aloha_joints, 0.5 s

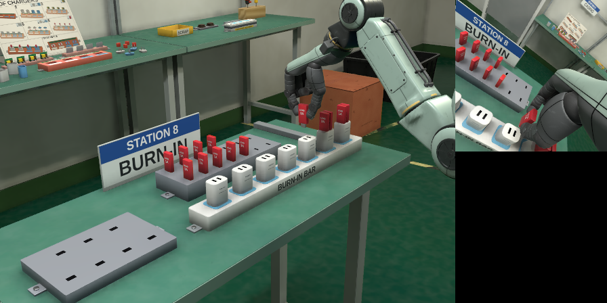R joints 30 1 134 6 -98 -6, 475 -185 149, 0 0 -100, 93 -36 0, 8, tips 20 38 148, 21 75 149, 9 54 76, -13 52 68. Torso joints 677. Camera 119 976 540, 40 -84 -38, -91 -42 -3
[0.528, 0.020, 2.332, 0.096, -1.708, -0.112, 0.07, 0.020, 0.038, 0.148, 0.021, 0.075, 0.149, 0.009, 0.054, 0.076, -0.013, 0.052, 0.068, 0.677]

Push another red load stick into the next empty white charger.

[0.550, -0.024, 2.328, 0.106, -1.670, -0.135, 0.00, 0.021, 0.053, 0.143, 0.023, 0.062, 0.145, 0.009, 0.053, 0.077, -0.013, 0.052, 0.068, 0.677]
